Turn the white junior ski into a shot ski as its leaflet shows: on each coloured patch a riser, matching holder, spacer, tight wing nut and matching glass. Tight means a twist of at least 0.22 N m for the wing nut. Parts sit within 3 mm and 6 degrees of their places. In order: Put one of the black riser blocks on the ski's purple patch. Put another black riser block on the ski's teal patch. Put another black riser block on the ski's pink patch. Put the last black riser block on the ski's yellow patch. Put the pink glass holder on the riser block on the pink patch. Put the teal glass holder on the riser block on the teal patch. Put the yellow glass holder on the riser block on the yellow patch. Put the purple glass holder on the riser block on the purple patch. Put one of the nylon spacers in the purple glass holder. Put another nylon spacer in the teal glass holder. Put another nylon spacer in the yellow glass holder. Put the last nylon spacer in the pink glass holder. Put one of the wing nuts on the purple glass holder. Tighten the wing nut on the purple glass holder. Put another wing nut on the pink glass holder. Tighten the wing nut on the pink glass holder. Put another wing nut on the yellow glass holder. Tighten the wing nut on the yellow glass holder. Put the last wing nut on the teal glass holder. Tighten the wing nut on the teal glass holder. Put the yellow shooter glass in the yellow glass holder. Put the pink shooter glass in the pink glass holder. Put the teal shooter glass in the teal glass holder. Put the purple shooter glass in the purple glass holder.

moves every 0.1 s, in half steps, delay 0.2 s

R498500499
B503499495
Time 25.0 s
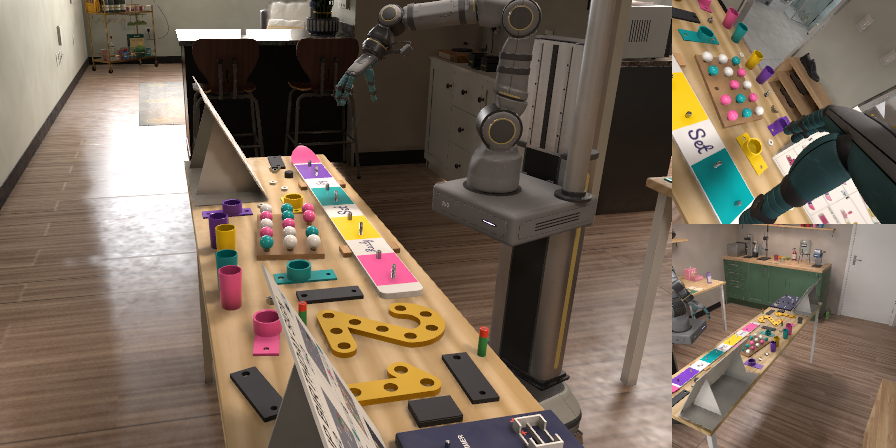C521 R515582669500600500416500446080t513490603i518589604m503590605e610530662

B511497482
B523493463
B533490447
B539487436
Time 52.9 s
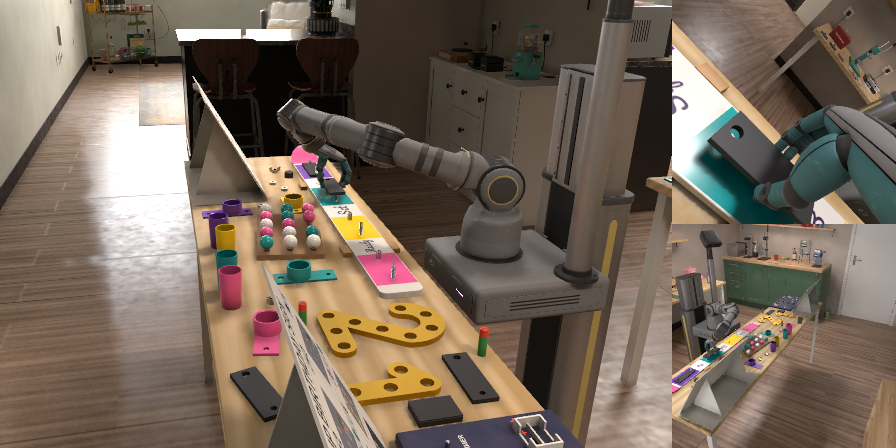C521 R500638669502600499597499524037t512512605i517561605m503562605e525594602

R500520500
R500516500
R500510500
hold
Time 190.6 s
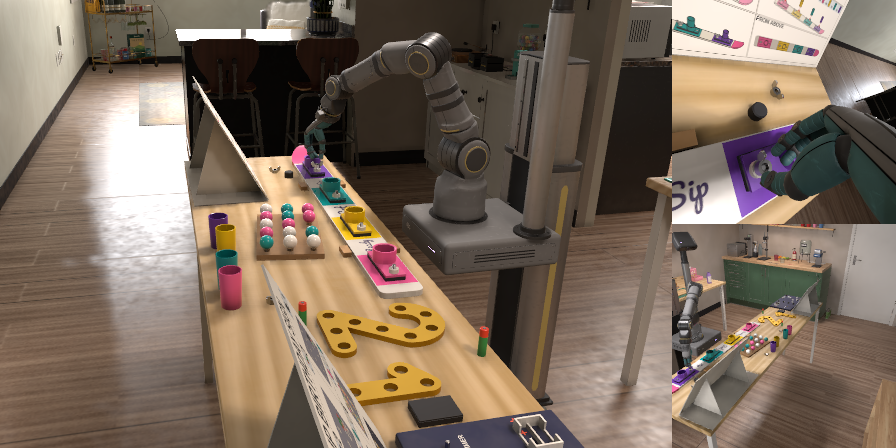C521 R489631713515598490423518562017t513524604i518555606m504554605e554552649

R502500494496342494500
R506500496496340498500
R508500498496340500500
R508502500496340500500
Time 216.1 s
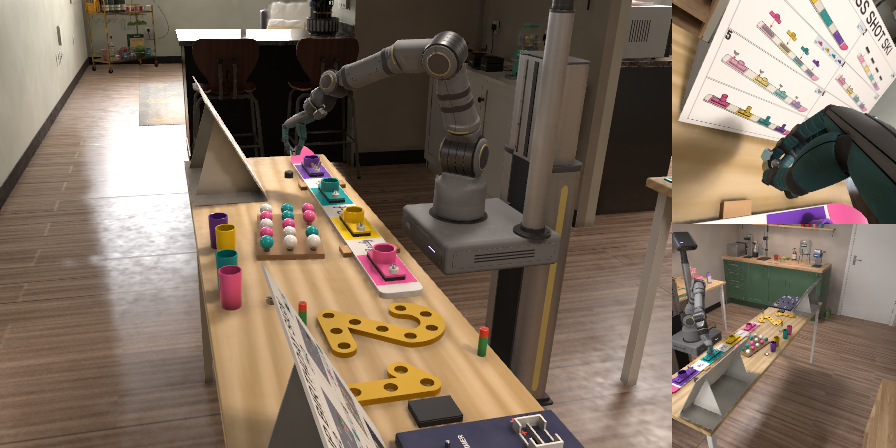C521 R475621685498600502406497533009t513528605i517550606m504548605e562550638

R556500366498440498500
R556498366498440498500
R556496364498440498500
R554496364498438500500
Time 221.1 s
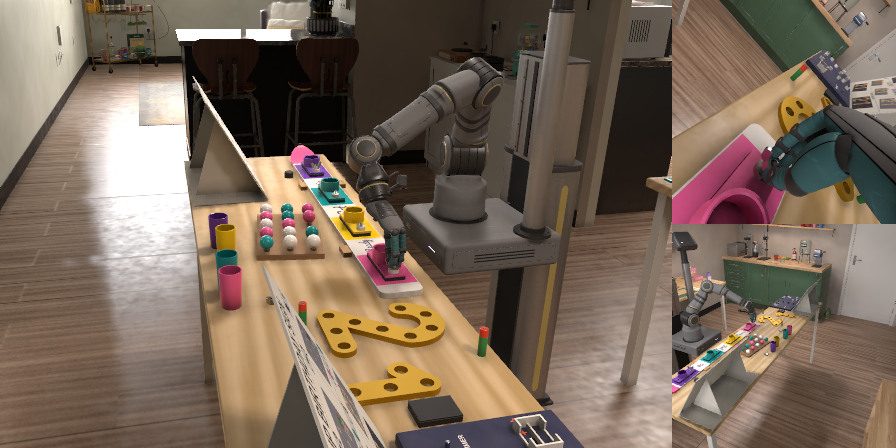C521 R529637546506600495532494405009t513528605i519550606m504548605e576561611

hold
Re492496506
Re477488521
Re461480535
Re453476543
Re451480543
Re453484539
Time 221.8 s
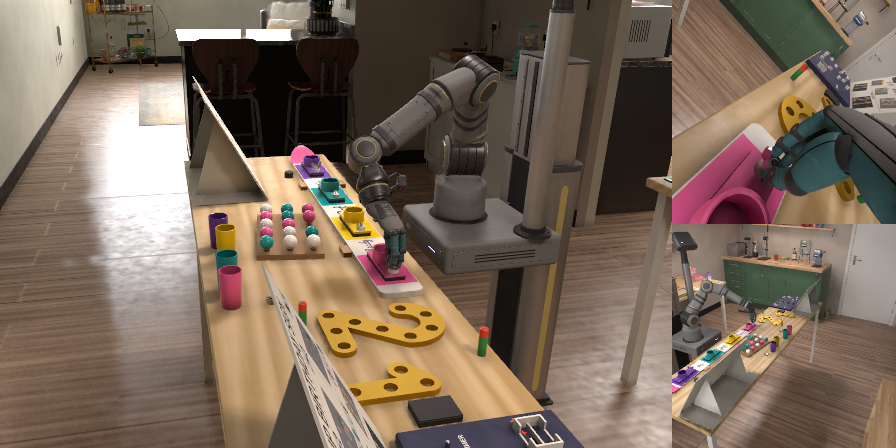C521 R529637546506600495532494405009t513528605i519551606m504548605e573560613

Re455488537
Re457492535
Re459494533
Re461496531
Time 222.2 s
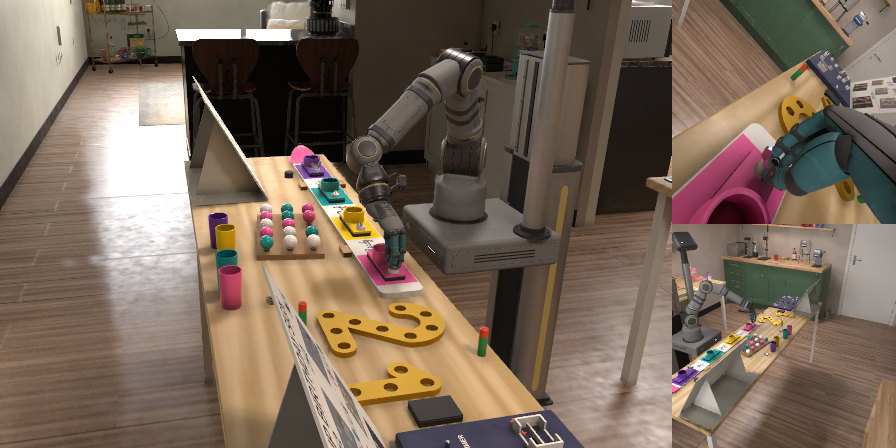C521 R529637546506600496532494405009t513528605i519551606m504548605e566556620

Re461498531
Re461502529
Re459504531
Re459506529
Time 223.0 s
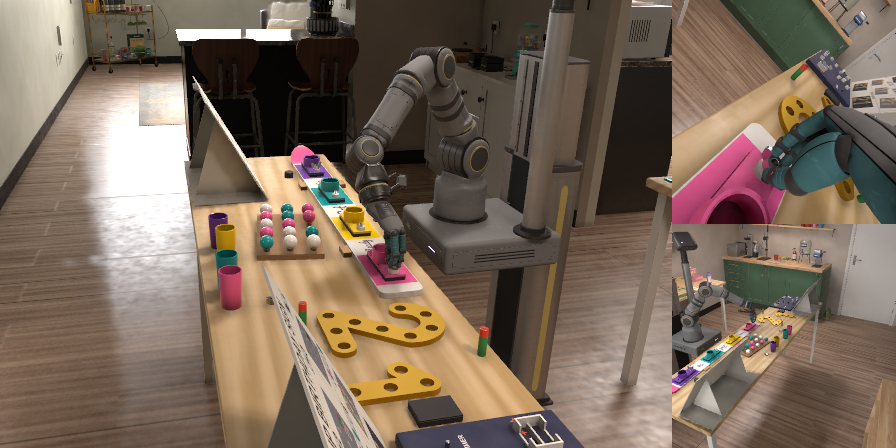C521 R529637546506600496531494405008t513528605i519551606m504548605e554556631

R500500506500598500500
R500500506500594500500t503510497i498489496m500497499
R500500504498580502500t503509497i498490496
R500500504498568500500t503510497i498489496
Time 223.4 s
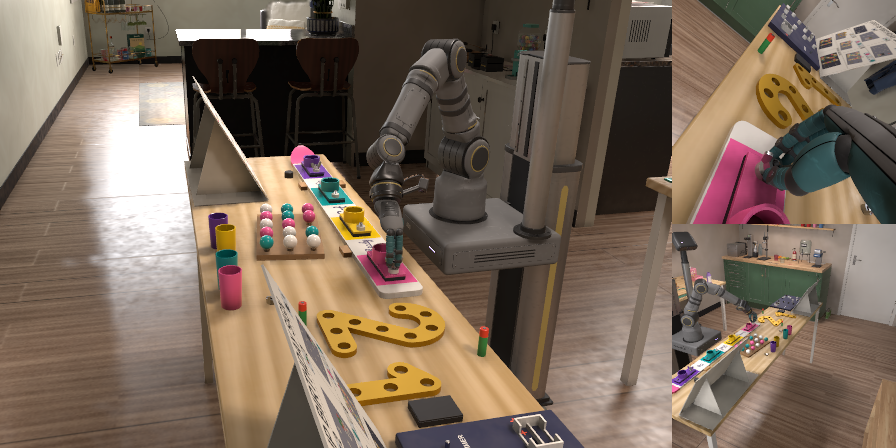C521 R530637547504600494488494401008t513528605i519550606m504549606e562551634

R500500502498560500500t503511497
R500500504500558500500i499488496
R500500504502560500500
R500500504502570500500e587518457
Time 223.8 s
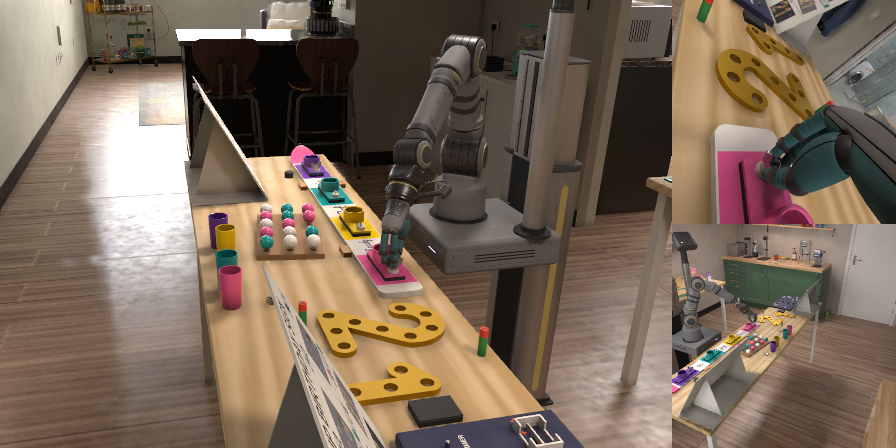C521 R530637547501600492448494415008t513529605i518550606m503549606e573550632

R500500502502582502500
R502498502502594504500
R502498502502612504500e592558427
R502498502502626504500
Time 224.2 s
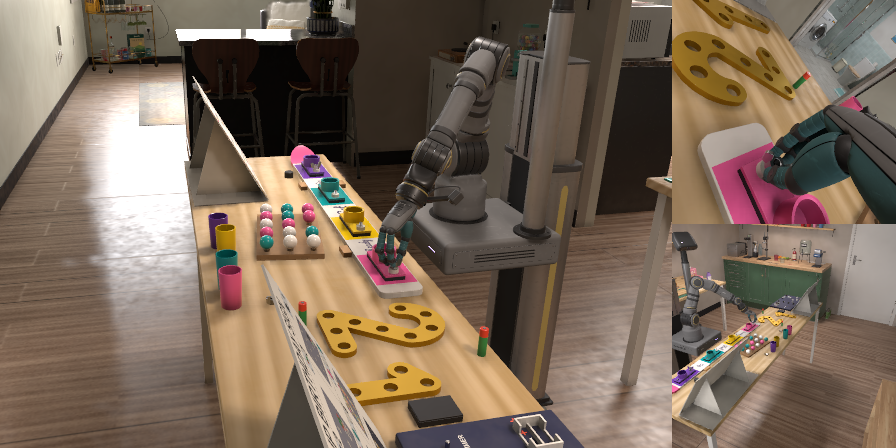C521 R530637547500600492421495439008t513529605i518551606m503550606e585552626

R502498502500602502500
R502500502502562502500
hold
Rt503507498i499491497
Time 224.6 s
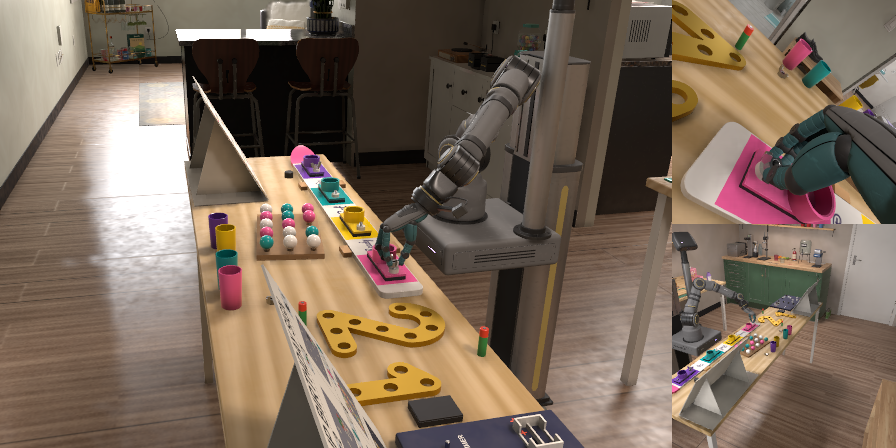C521 R530637547494600495400494498008t513529605i518550606m503549606e598562614

Rt503509497i499490496
Rt503510497i499489496
R500498502t502506498i499494498m500498499
Rt500501500i500499500m500500499
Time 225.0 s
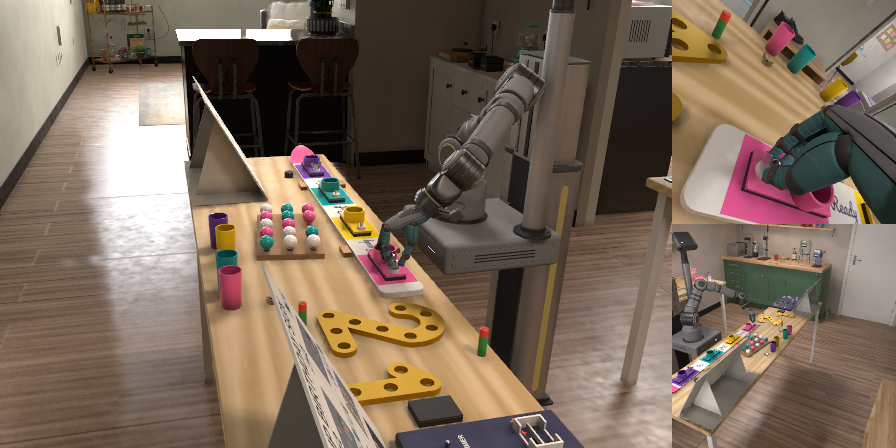C521 R530637547493600496401494508009t513528605i519550606m503549606e599564612

R498492500500500490500t500499500i500501500m500501500
R494482496503500470500t500498500i500502500m500502500
R490472492507484452500t500498500i499502500m500502500
R490464490510450446500t500497500i499502500m500503500
R496464492511410454500t500497500i500504500m500505500
R500470496507378472500i500503499m500503500
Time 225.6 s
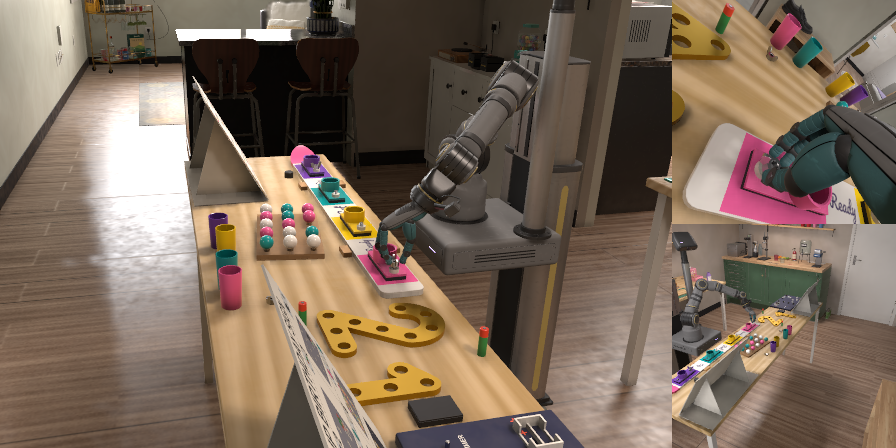C521 R530635546506600498400506507013t513526605i519553606m503552606e593562612

R504478498504358488500i500501499m500501499
R506488500500350496500
R506494502498348500500
R506496504498348500500i500499500
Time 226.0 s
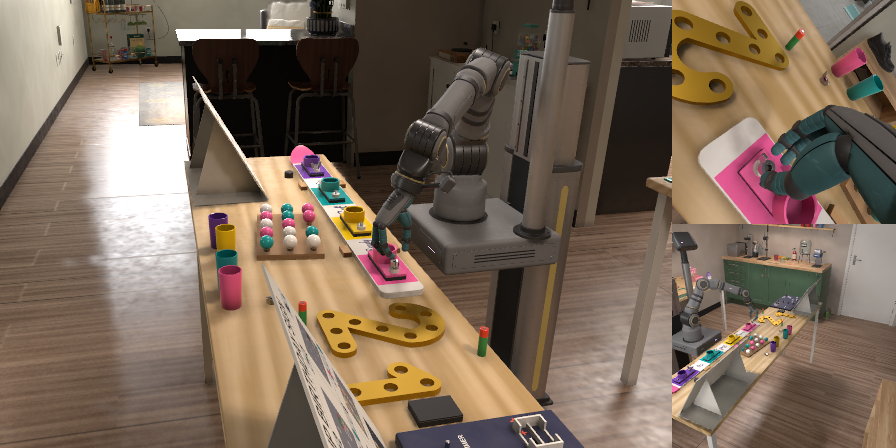C521 R531630545523596513415527454019t513524605i518556606m503555606e580556618

R504498506498346500500
R504498506498346500500
R502500508498346498500e449522477
R502500508498348498500
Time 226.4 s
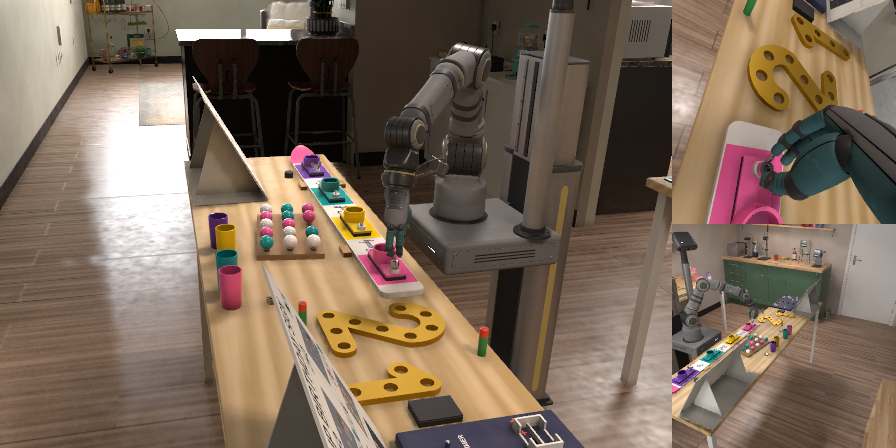C521 R532629546505596526479527406018t513524605i518555606m503555605e571554623

R500502510500348498500
R500508510500348498500
R498518510500368498500
R496534506500414498500
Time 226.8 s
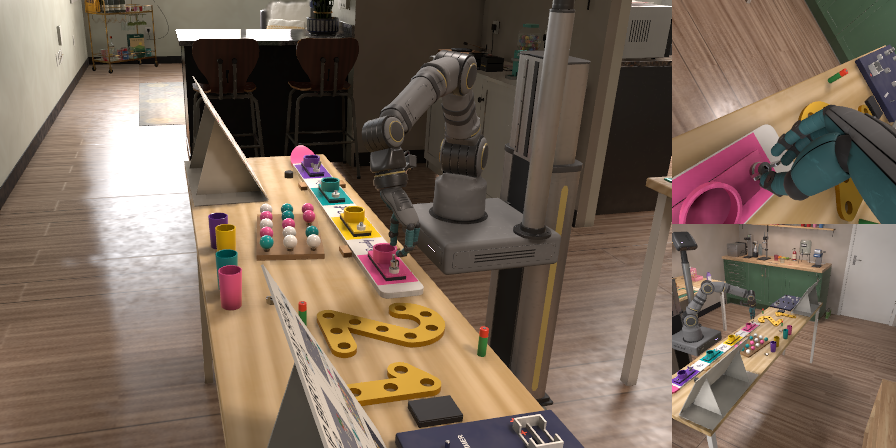C521 R532629547484596521558526423018t513523605i518554606m503555605e563558619

R498538502500478498500
R500528498500548500500
R500514496500600500500
R500502496500630500500e543462531
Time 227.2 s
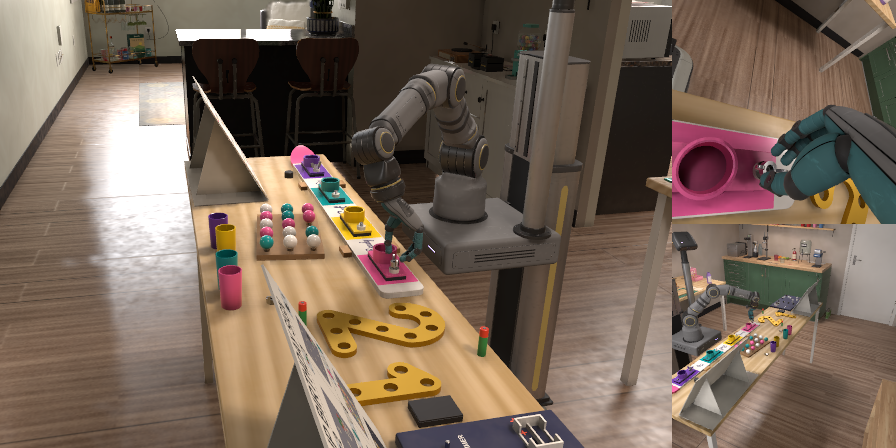C521 R531634547476597509591526466018t513523605i518554606m503555605e557564614

R498500496500640500500
R498498494500642500500t501501500
R496498496500642502500
R494498496498642502500t502502499
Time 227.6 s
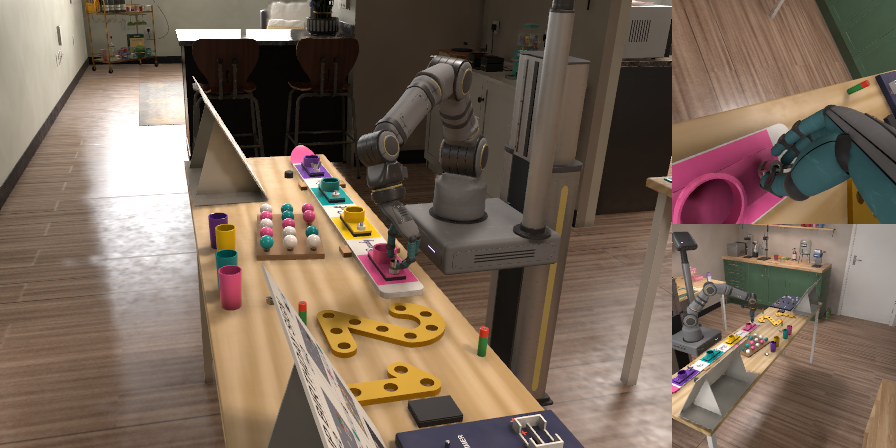C521 R532636547486596522554526420019t511523605i518554606m503555605e562559618

R494498498498642502500
R492498498498642500500m500499500
R492498498498642500500t502501500m500498500e565504480
R492498500500642502500t503501500
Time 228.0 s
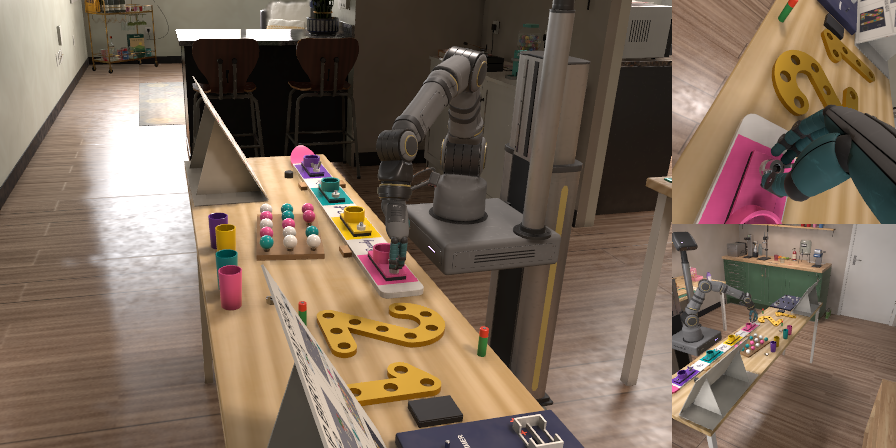C521 R531636546505596526481527406018t512524604i518554606m503556605e571555621

R492498502500642502500
R492498502502642502500
R492498504500642504500m501497499
R494496506502642506500
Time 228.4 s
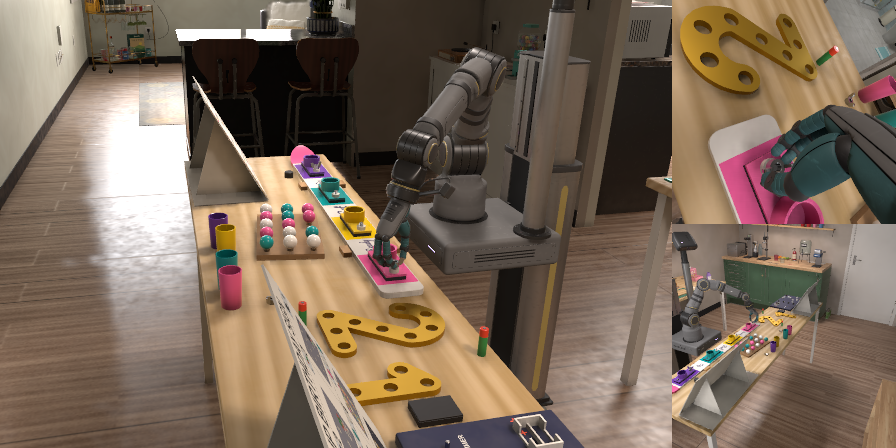C521 R531636546523596514419527447018t513524604i518554606m503556606e581556617

R496496506504640514500
R498494506511640522500t501501500
R502496504513618526500
R502496504511578520500m499497499
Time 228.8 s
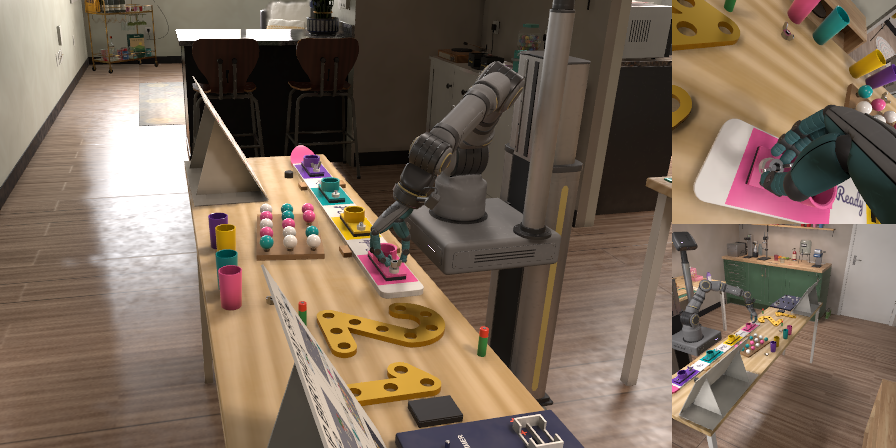C521 R530636546525597495405525521018t513524604i518554606m504555606e587564608

Re505536474
R500498502
hold
R500498502502500500500
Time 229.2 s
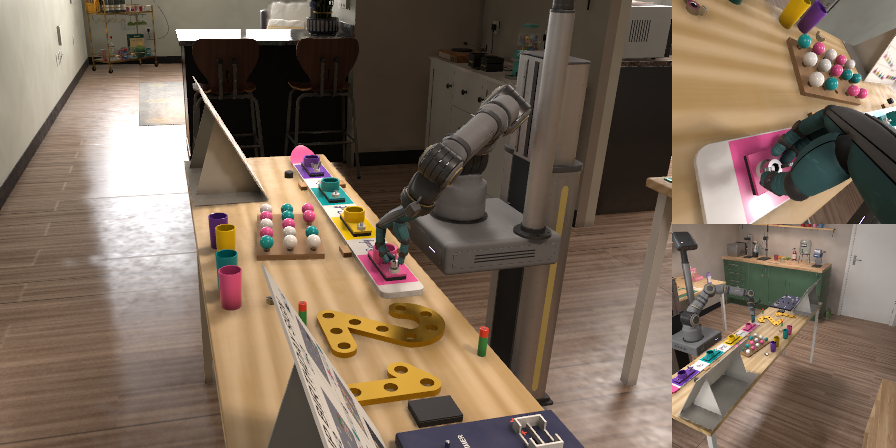C521 R529635546509599491427513567017t513524604i518554606m504555605e589574600

hold
hold
R498492500494454488500t500500501
R498486498487406476500m500498499
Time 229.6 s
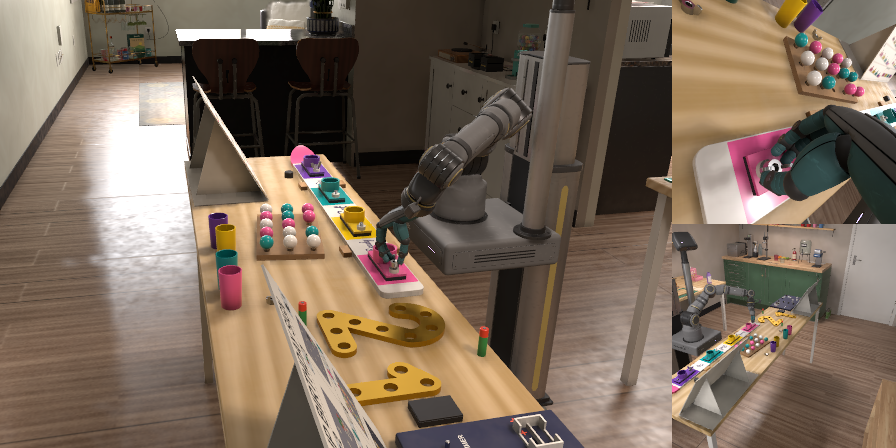C521 R530635546509599492427512568017t514524604i518554606m503555605e590575599

R500476498487364472500t499500500
R502470498493348480500
R504472498498344492500m500501501
R506478498498342498500m500502501
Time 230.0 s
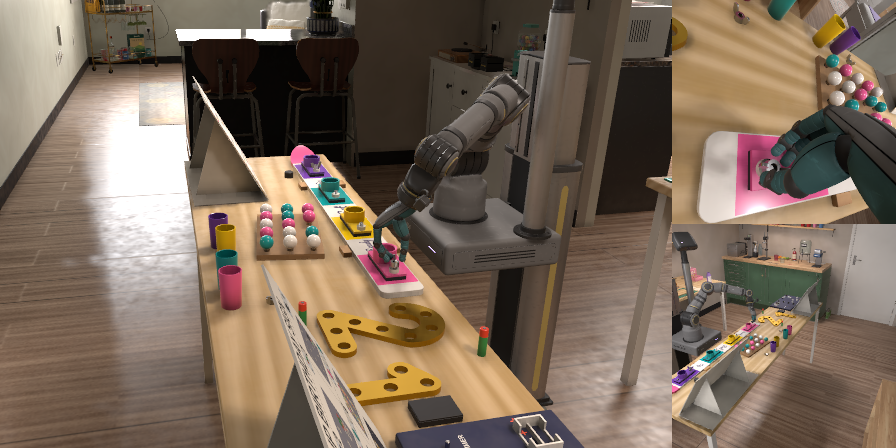C521 R530634545522597493409523535016t513524605i518554606m503553605e589566606

R506488498498342500500
R506494500498342500500
R506496502498342500500
R506498506498342500500
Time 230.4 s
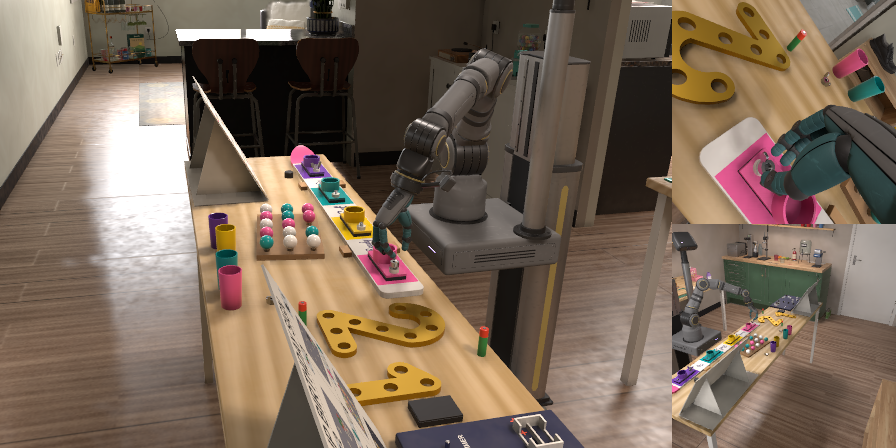C521 R531630545523596513417527452017t513524605i518554606m503554605e581556618

R504496506498342500500e446506500
R504498506498342498500
R502498508500342498500
R502502510500342498500
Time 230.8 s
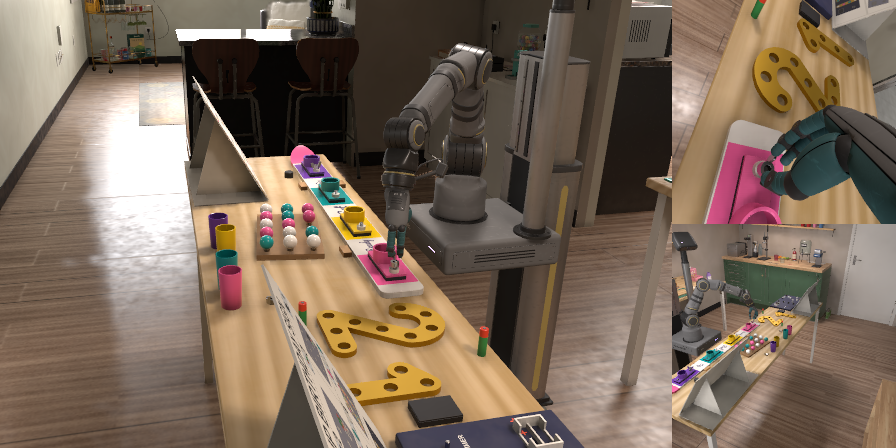C521 R532630546504596526484526405017t513524605i518554606m503555605e572554622

R500504510500342498500
R498512510500350498500
R498526508500392496500
R498538504500448498500
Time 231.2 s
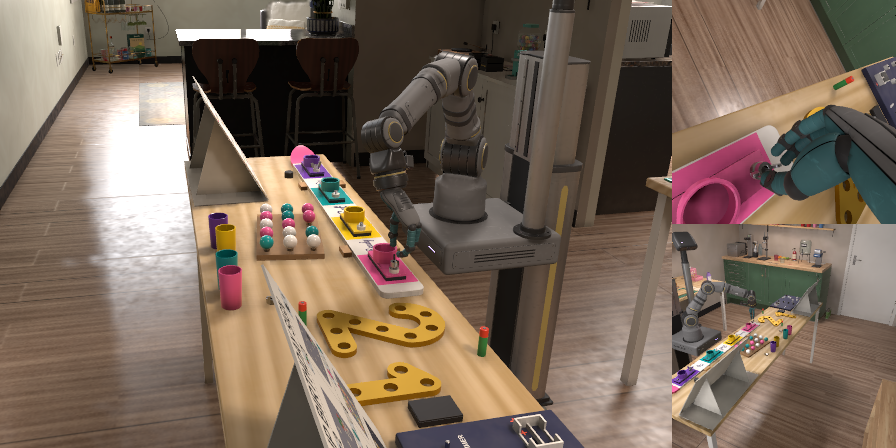C521 R532630547482596519564527428017t513524605i518554606m503555605e563558618

R500534500500528498500e508500496
R500520498500592500500
R498506494500636500500
R498500494500652500500
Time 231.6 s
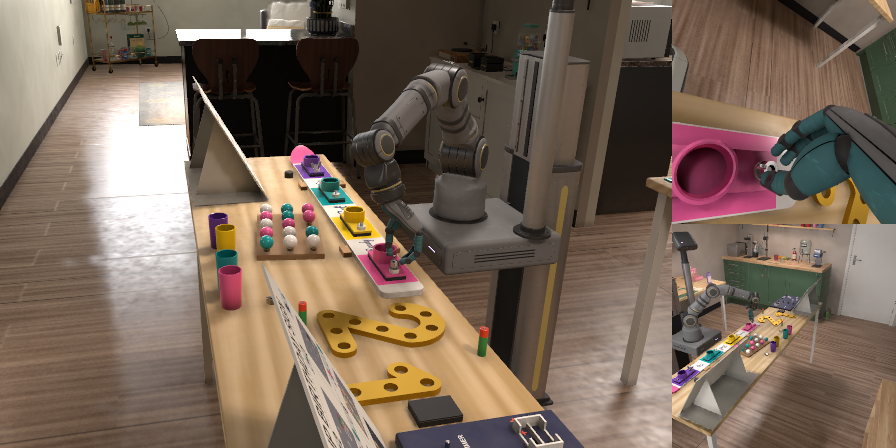C521 R531635547476597511588526460017t513524605i518554606m503555605e559563614

R496498494500658500500t501500500
R496498494500658500500
R494498496498658500500e564482512
R494498496498658500500t502501500
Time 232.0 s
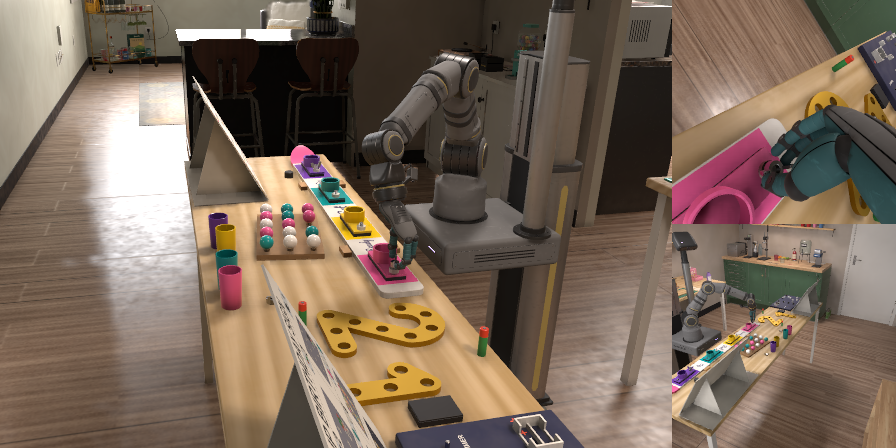C521 R532636547491596525534527410018t511524605i518554606m503555606e566558618

R492498498498658500500t503501500
R490498500500660502500m500499499
R490498502500660502500m500498499e577530456
R490498502500660504500
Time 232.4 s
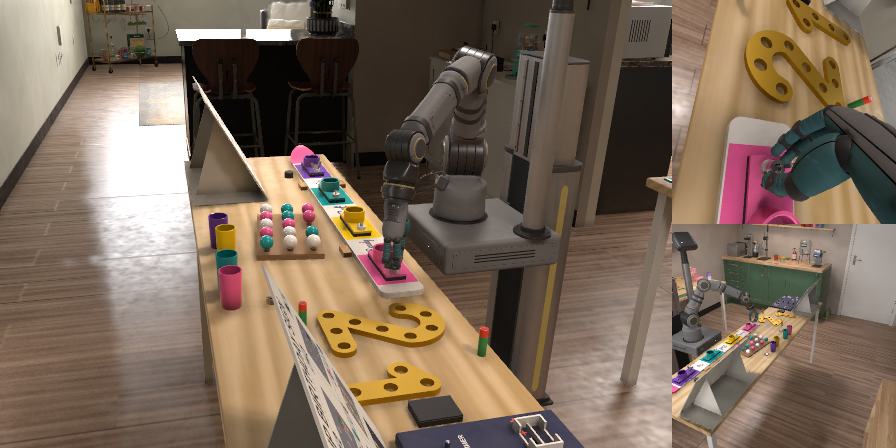C521 R531636546514596523452527417018t511524605i518554606m503556606e576556619

R492496504500658504500t502501500
R494496506502658508500
R496496506507656518500
R500496506513648528500m500497500
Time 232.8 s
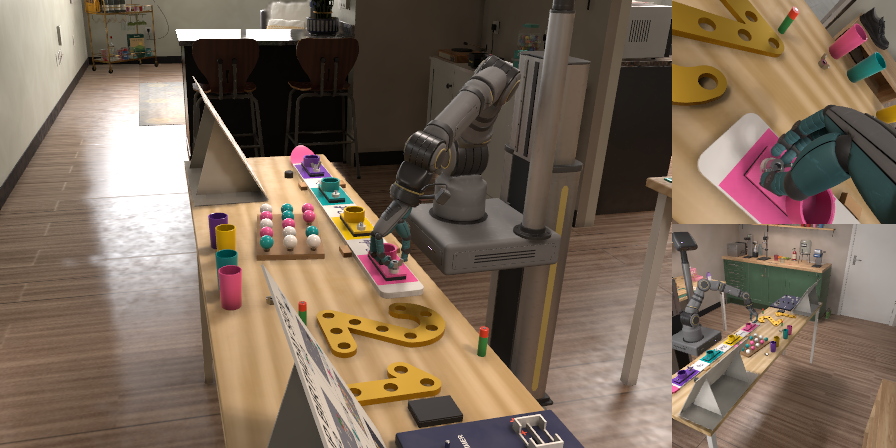C521 R530636545527596504405527485018t513524605i518554606m503556605e587561611

R502496504513606526500m500497499
hold
R500498502504520506500m500497499
R500498502
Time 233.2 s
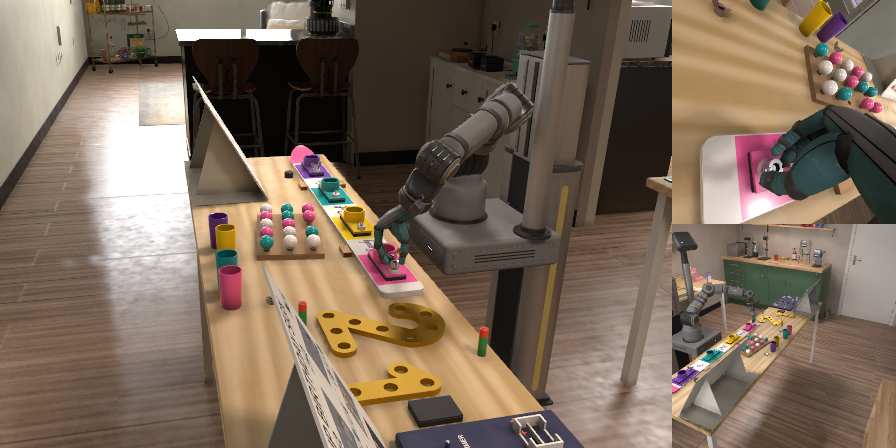C521 R530635546513599491422516561018t513524605i518554606m504556606e591574600

Rm500496499
hold
R498494502496476494500t500500499
R498488500489430482500m500497498
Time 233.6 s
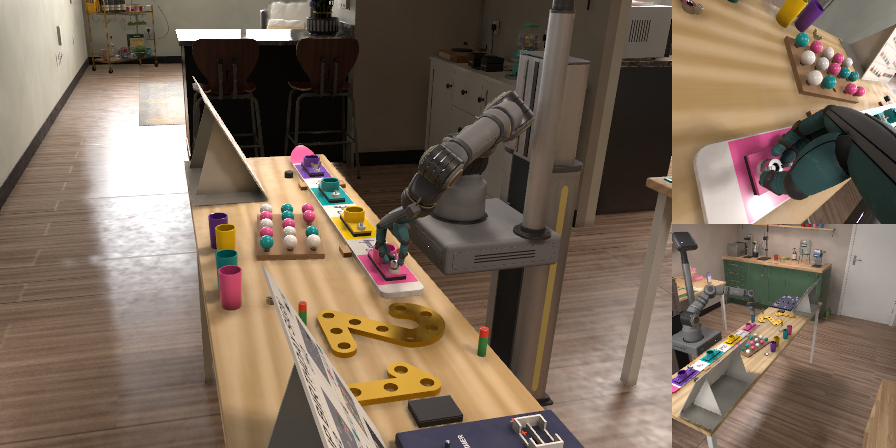C521 R530635546509599492427512568018t514524605i518554606m504555606e591576598

R498480500487386474500t499500499e494418566
R500472498491358478500t499500500e482412577
R502472498496346486500m499500500e470422577
R506476496498342494500m500502501e456432573
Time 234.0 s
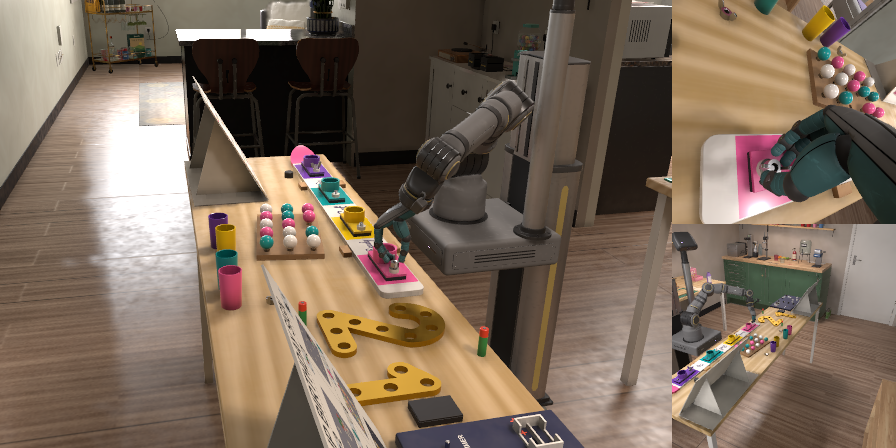C521 R530634545519598492412521543016t514524604i518554606m504553604e591569603

R506484498500342498500
R506490500498342500500
R506494502498342502500
R506496504498342500500
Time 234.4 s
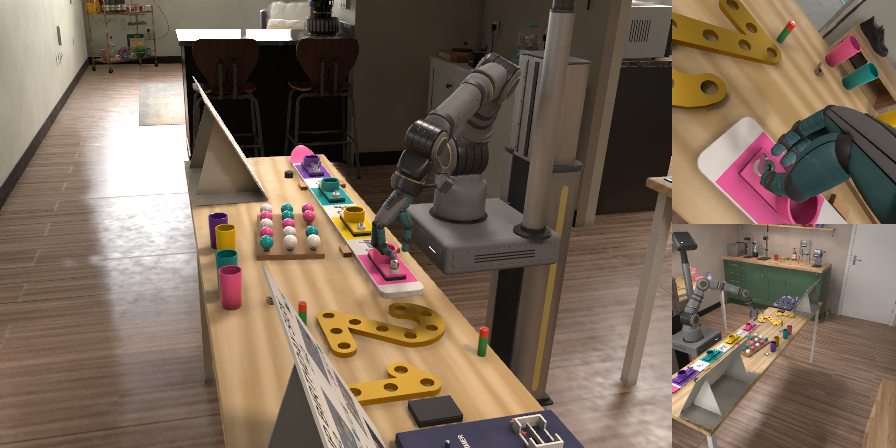C521 R531630545525596511412527461017t513524604i518554606m503554605e585558615

R504496506498342500500
R504498506498342498500
R502498508498342498500e445522480
R502500508498342498500
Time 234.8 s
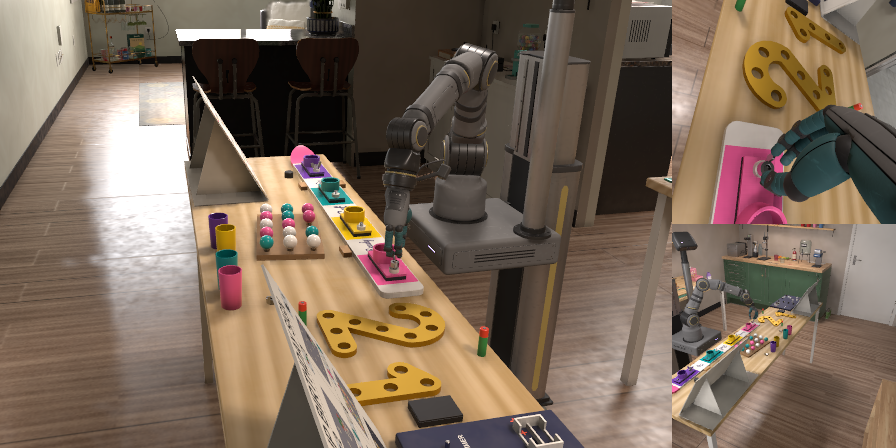C521 R532630546507596526474527407017t513524604i518554606m504554605e574554621

R502502510500342498500
R500508510500342498500
R498518510500368498500
R496534506500416498500
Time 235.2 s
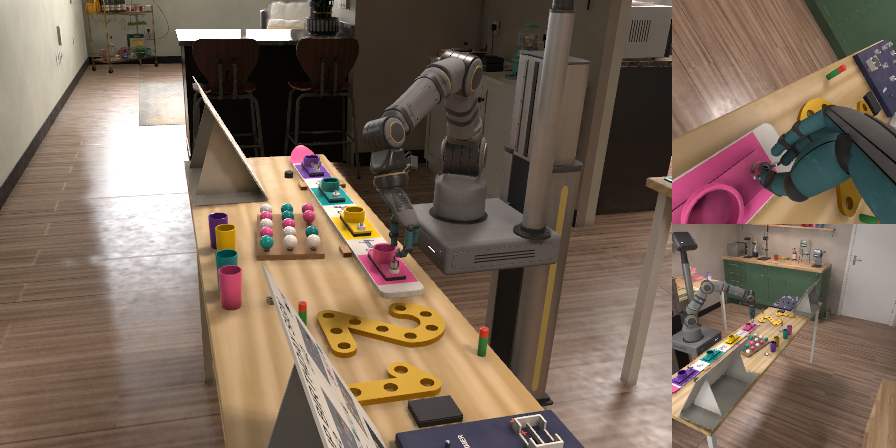C521 R532630547484596521555527421017t513524604i518554606m504554605e566558618

R498538502500488498500
R500528498500562500500
R500512496500618500500e537468525
R498502496500646500500e549460531
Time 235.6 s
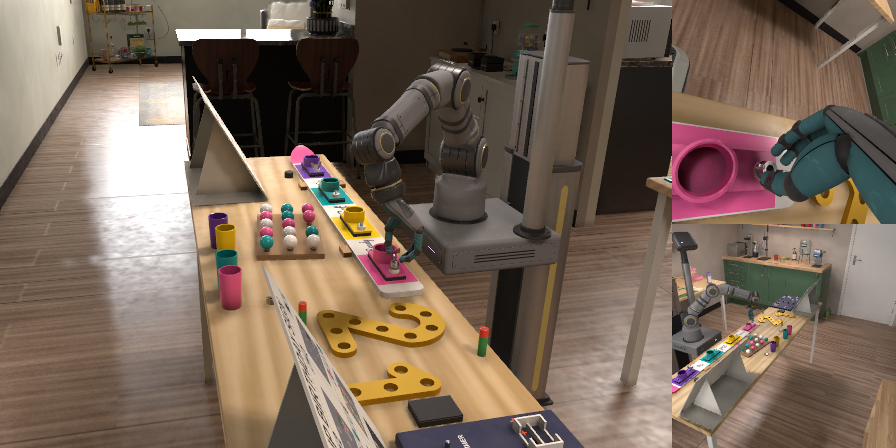C521 R531634547476597510589526463017t513524604i518554606m504554605e560564613

R498498494500656500500
R496498494500658500500
R494498496498660500500
R494498496498660500500t502501501
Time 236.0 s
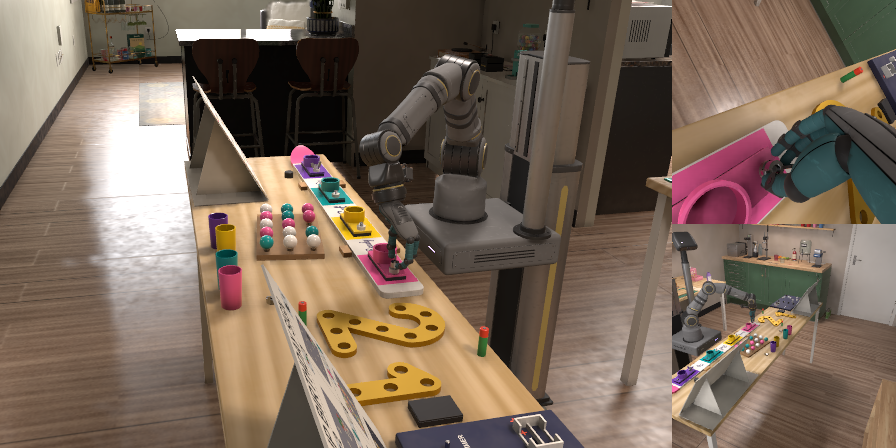C521 R531636547488596524544527414018t511524604i518554606m504555605e566558617

R492498498498658500500e572498492
R492498498500658502500t503501501
R490498500500658502500m500499500
R490498502500660504500
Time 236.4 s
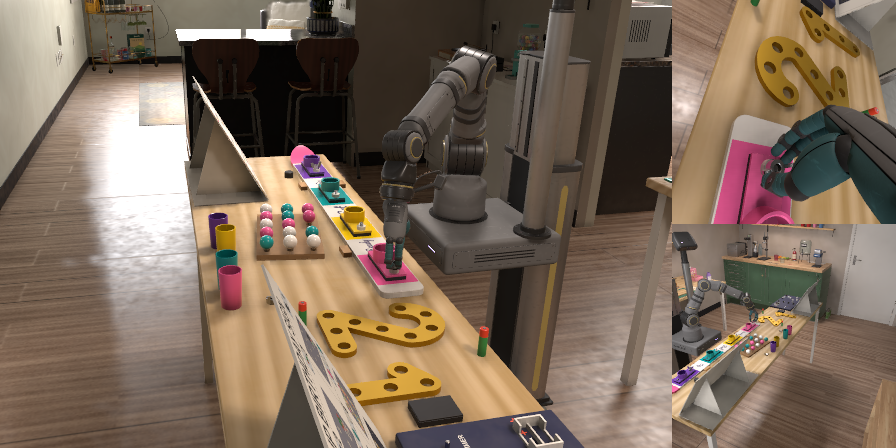C521 R531636546512596524461527412018t511524605i518554606m504556605e576555619

R490498504500660504500
R492498506500660506500t502501499m499498500e558568434
R494496506502658512500e546582429
R498494506509654524500t501501499
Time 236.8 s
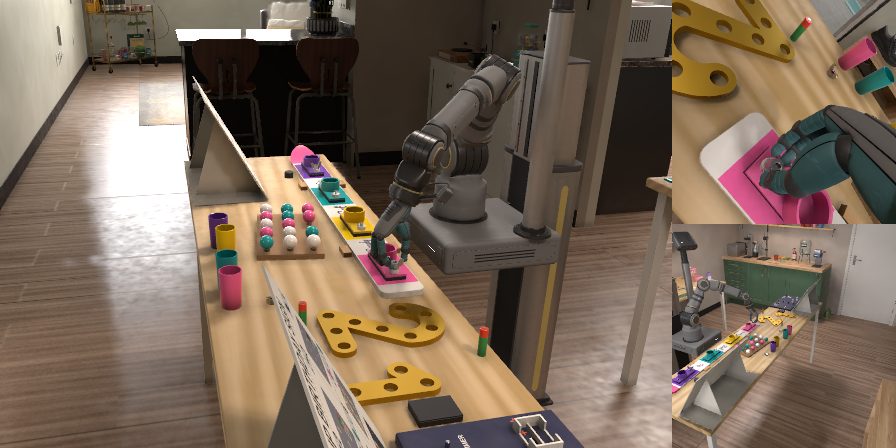C521 R530636546526596507407527474018t513524605i518554606m504556605e587561611

R502496504513626528500m500498500
R502498504513580522500
Rm500497499
Rt500500499
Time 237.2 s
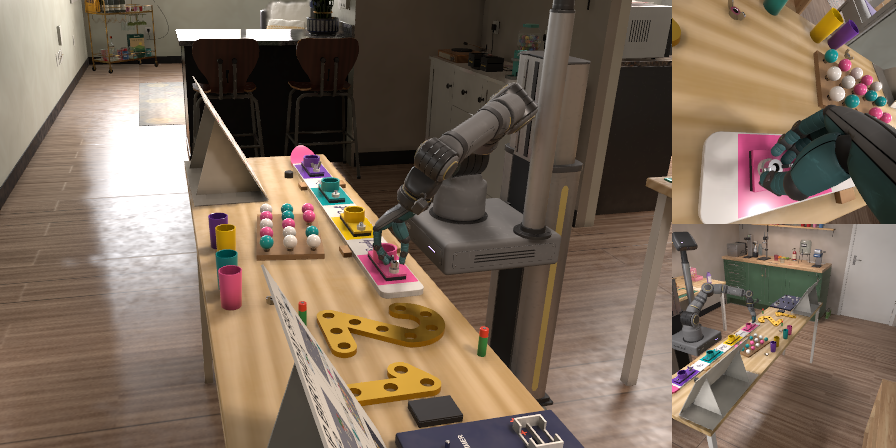C521 R530636546515598491418518555018t514524604i518554606m503556606e593574600

R500498502500502500500
Rt499500500
hold
R500496502498492498500m500497498
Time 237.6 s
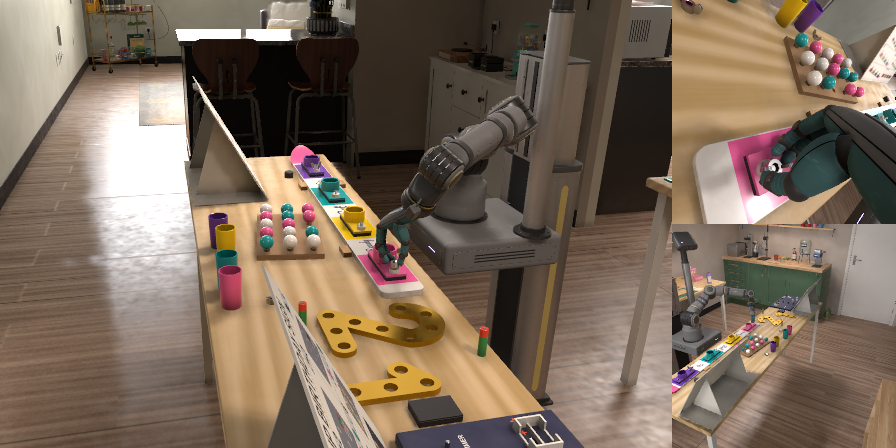C521 R530636546509599492427512568018t514524604i518554606m503555606e593578597

R498490500494454486500
R498484498487408476500m501497498
R498476498489368474500
R500472498493350482500
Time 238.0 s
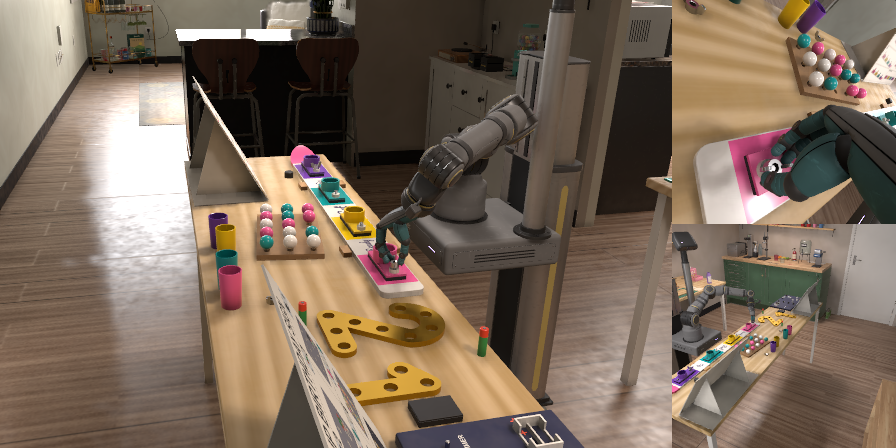C521 R530635546511599492424514563017t513524604i518554606m503555605e593577598

R504474498498344492500m500501501e464422577
R506480498498342498500m500502501e452436571
R506488498498342500500
R506492500498342500500
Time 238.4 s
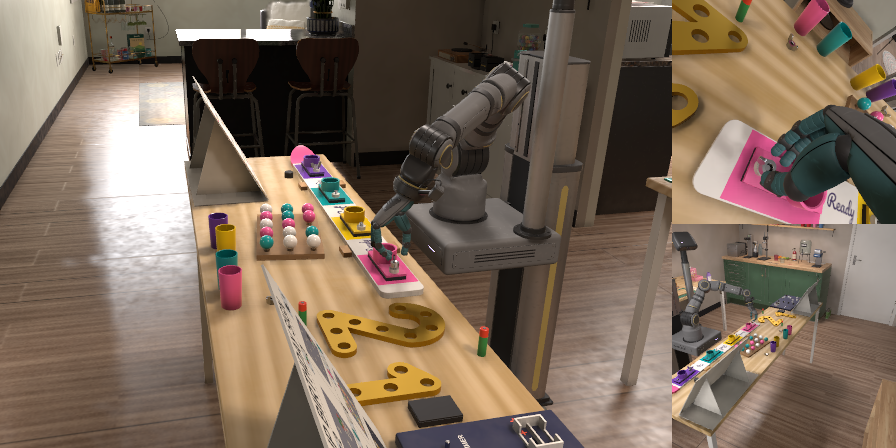C521 R530632545526596503404526492016t513524604i518554606m504553604e589562610

R506494502498342500500
R506496504500342500500
R504496506498342500500
R504498506498342498500e444514486
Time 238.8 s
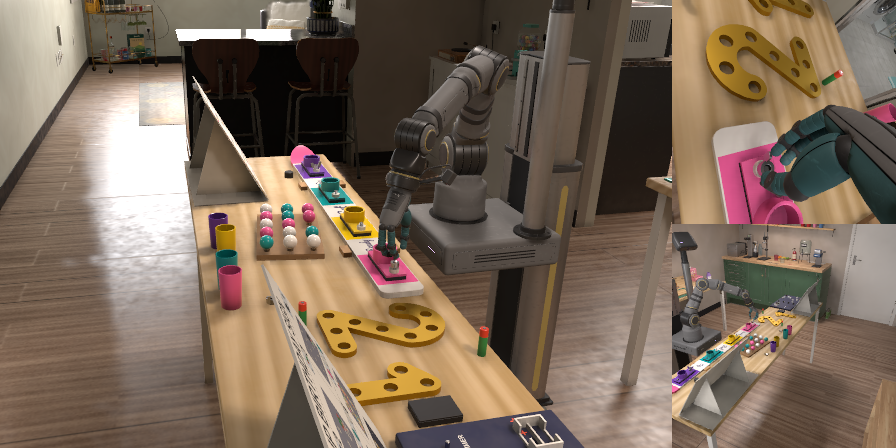C521 R531630546515596522445527421017t513524604i518554606m504554605e579555619

R502498508498342498500
R502500510500342498500
R500506510500342498500
R498512510500350498500
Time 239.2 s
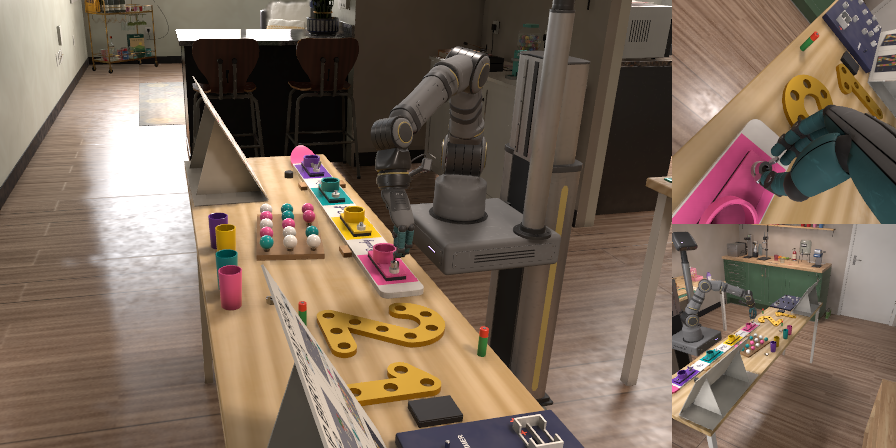C521 R532630547492596525526527407017t513524604i518554606m504554605e570556619

R496528508500392498500
R498538506500448498500
R500534502500528498500e508502496
R500520498500592498500
